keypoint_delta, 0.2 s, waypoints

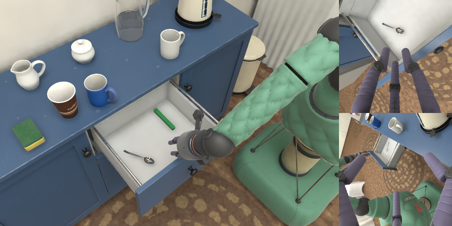R 479 497 1100, -78 53 -33, -20 28 94, 102. L 49 821 456, -38 83 40, 89 22 39, 26. Camera 1075, 3 81 58, 100 -4 0

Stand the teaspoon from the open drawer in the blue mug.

R500500500500500500500500500 L434524532517514477523519484
